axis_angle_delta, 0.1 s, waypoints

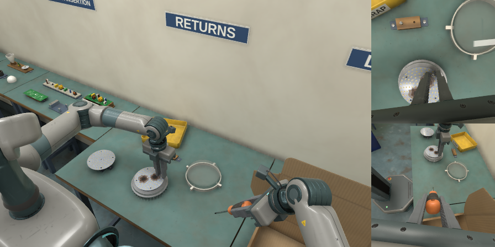R 421 -349 272, 15 55 -82, 97 -26 0, 32. L 543 45 57, 0 0 -100, 6 -100 0, 19. Base. Camera -49 -470 968, 65 42 -63, 54 -84 -1

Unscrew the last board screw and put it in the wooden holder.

right position: 0.0 0.0 0.0; rotation: -0.26 -0.67 0.69 0.6; gripper: 0.0
left position: 0.0 0.0 0.1; rotation: 0.00 0.00 -1.00 49.8
base: 0.0 -0.1 0.0
